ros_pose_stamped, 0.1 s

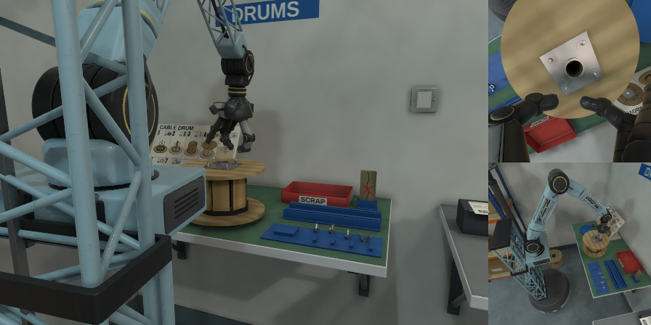R 709 11 1040, 4 6 -100, 58 81 7, 34, tips 0 -30 158, 30 124 157, 0 27 160, -30 125 157. Base. Camera -392 -371 1231, 93 30 -20, 30 -95 -1
pose: {position: {x: 0.7094, y: 0.0105, z: 1.0397}, orientation: {x: 0.306, y: 0.951, z: 0.035, w: 0.012}}
gripper: {position: 0.0339}
thumb: {thumb_x: 0.0000, thumb_y: -0.0300, thumb_z: 0.1582}
index: {index_x: 0.0303, index_y: 0.1244, index_z: 0.1571}
middle: {middle_x: 0.0000, middle_y: 0.0272, middle_z: 0.1604}
ring: {ring_x: -0.0303, ring_y: 0.1245, ring_z: 0.1571}
base: {forward: 0.0000, left: 0.0000, turn_left: 0.000}

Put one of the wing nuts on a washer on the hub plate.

gripper: {position: 0.0561}
thumb: {thumb_x: 0.0000, thumb_y: -0.0455, thumb_z: 0.1702}
index: {index_x: 0.0303, index_y: 0.1236, index_z: 0.1573}
middle: {middle_x: 0.0000, middle_y: 0.0448, middle_z: 0.1719}
ring: {ring_x: -0.0303, ring_y: 0.1243, ring_z: 0.1572}
base: {forward: -0.0001, left: 0.0000, turn_left: 0.000}
